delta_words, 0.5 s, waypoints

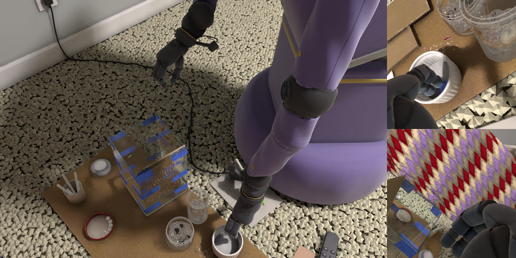R -72 600 700, -16 98 -12, -78 -20 -59, 22, tips 16 21 105, 26 59 106, 7 59 106. L 154 870 418, 29 90 33, 49 -44 76, 83, tips 17 31 90, 26 -113 92, 7 -113 92. Camera 942, 0 76 65, 100 0 0

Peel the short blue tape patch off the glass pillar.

R right 0t500500500i500500500m500500500 L away 2 tipaway 0t500500500i500500499m500500501
